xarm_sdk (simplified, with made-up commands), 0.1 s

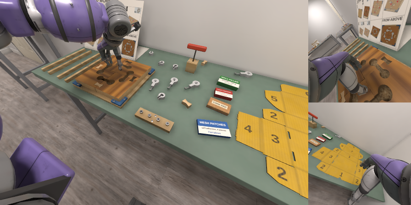R 277 -417 284, 0 0 -100, 99 -17 0, 96, tips 15 -12 123, 21 106 124, 4 106 125, -13 107 122. L 522 429 83, 0 1 -100, -16 -99 -1, 59, tips 15 -10 124, 24 -84 125, 7 -84 126, -10 -40 66. Base. Head 28 49. Camera 177 37 378, 58 31 -76, 47 -88 0
right.set_servo_cartesian([277.3, -417.2, 283.6, 180.0, 0.0, 80.2])
right.set_gripper_position(850)
right.move_thumb(15.0, -12.1, 123.0)
right.move_index(21.1, 105.7, 124.2)
right.move_middle(4.0, 106.4, 125.3)
right.move_ring(-12.5, 106.8, 121.6)
left.set_servo_cartesian([522.3, 429.1, 83.4, -179.4, -0.1, -9.2])
left.set_gripper_position(520)
left.move_thumb(14.5, -10.0, 124.4)
left.move_index(23.8, -83.6, 125.5)
left.move_middle(6.8, -83.9, 125.7)
left.move_ring(-10.2, -40.3, 65.6)
base.move(0.0, 0.0, 0.0)
head.move(28.1, 49.1)

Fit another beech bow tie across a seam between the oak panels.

right.set_servo_cartesian([277.3, -417.2, 283.5, 179.9, 0.0, 80.2])
right.move_thumb(14.9, -12.0, 123.1)
right.move_index(21.1, 105.6, 124.3)
right.move_middle(3.9, 106.3, 125.3)
right.move_ring(-12.6, 106.7, 121.6)
left.set_servo_cartesian([520.7, 363.7, 81.4, -179.7, 0.3, -12.2])
left.move_thumb(14.6, -10.0, 124.4)
left.move_index(23.8, -84.0, 125.4)
left.move_middle(6.7, -84.1, 125.8)
left.move_ring(-10.1, -40.6, 65.5)
base.move(0.0, 0.2, 0.0)
